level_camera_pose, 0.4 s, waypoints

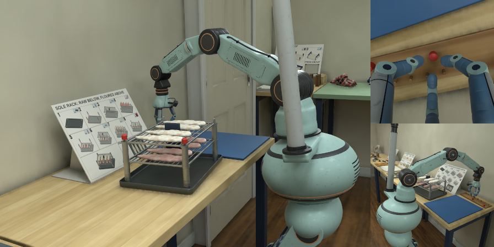R -119 433 1828, 1 100 -2, -97 0 -24, 31, tips 0 -24 147, 21 12 146, -21 12 147. Base. Camera 495, -1 23 97, 100 4 0
R470608707501600498403500476031t500500500i500500500m500500500 B500500500

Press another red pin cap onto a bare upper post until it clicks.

R470608707500600499403500476032
